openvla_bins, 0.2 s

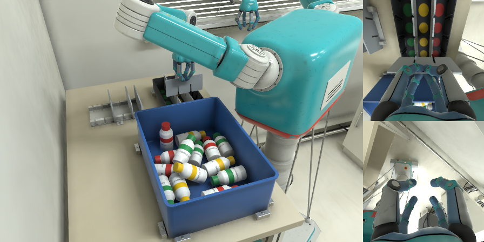R 303 -438 1363, 3 80 60, 99 -12 11, 42, tips 0 -28 123, 27 0 123, 0 28 123, -28 0 123. L 9 -164 1105, 1 80 60, 45 -54 71, 3, tips 0 8 122, 8 0 123, 0 -9 123, -9 0 122. Base. Camera 693, -1 -80 -60

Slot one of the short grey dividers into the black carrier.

128 128 128 128 128 128 85 128 128 128 128 128 128 128 128 128 128 128 128 128 132 131 127 127 131 0 128 128 128 128 128 128 128 128 128 128 128 128 128 128 128
